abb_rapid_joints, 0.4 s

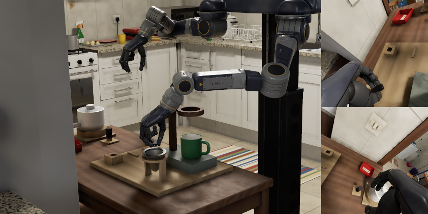R joints 87 85 -73 124 67 -83 49, 412 -338 1159, 0 0 -100, 97 -26 0, 42, tips 15 18 124, 24 75 125, 6 76 125, -10 40 66, -22 39 59. L joints 21 65 -74 58 70 -56 -8, 628 55 974, -9 -3 -100, -76 64 5, 9, tips 15 -34 124, 24 -58 125, 7 -59 125, -10 -41 57, -22 -41 52. Torso joints 692. Base. Camera 1707 1436 1525, -61 -76 -24, -77 63 -3
T_ROB_R: MoveAbsJ [87.1,84.9,-72.6,123.6,67.0,-83.1,48.8], vmax, fine, tool0;
T_ROB_R: g_MoveTo 42.3;
T_ROB_R: Set_thumb [14.7,18.2,124.2];
T_ROB_R: Set_index [23.7,75.2,125.0];
T_ROB_R: Set_middle [6.2,75.9,124.9];
T_ROB_R: Set_ring [-9.6,39.8,65.7];
T_ROB_R: Set_little [-21.7,39.4,59.1];
T_ROB_L: MoveAbsJ [21.0,65.1,-74.0,57.6,69.6,-55.9,-8.0], vmax, fine, tool0;
T_ROB_L: g_MoveTo 9.1;
T_ROB_L: Set_thumb [15.2,-34.3,124.2];
T_ROB_L: Set_index [23.7,-58.3,124.9];
T_ROB_L: Set_middle [6.6,-58.6,125.1];
T_ROB_L: Set_ring [-10.2,-41.2,57.0];
T_ROB_L: Set_little [-21.7,-40.9,51.6];
Set_torso [692.1];
Set_base [0.0,0.0,0.0];

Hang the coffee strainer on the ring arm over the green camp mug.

T_ROB_R: MoveAbsJ [87.1,84.9,-72.7,123.6,66.9,-83.0,48.8], vmax, fine, tool0;
T_ROB_R: g_MoveTo 42.0;
T_ROB_R: Set_thumb [14.2,18.0,124.3];
T_ROB_R: Set_index [23.9,75.8,125.0];
T_ROB_R: Set_ring [-9.7,39.9,65.6];
T_ROB_R: Set_little [-21.6,39.4,59.1];
T_ROB_L: MoveAbsJ [21.8,70.7,-72.4,60.5,73.3,-61.8,-7.8], vmax, fine, tool0;
T_ROB_L: g_MoveTo 0.0;
T_ROB_L: Set_thumb [16.4,-50.7,118.9];
T_ROB_L: Set_index [22.0,-50.9,122.4];
T_ROB_L: Set_middle [5.5,-50.4,122.0];
T_ROB_L: Set_ring [-10.6,-41.5,56.8];
T_ROB_L: Set_little [-21.7,-41.9,50.6];
Set_base [0.1,-0.1,0.0];
